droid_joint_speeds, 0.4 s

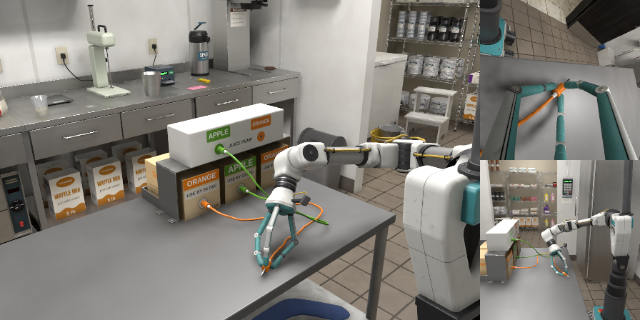R joints 76 23 -79 110 110 -65 11, 390 188 16, -46 58 -67, 48 80 37, 20, tips 0 -15 199, 15 8 199, -14 10 199. Torso joints 285. Camera -355 718 667, 79 -48 -37, -52 -85 -1

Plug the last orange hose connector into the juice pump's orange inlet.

[0.00, 0.00, 0.00, 0.00, 0.00, 0.00, 0.00, 1.00, 0.000, 0.031, -0.016, -0.046, -0.026, -0.024, 0.045, -0.026, -0.026, 0.000]
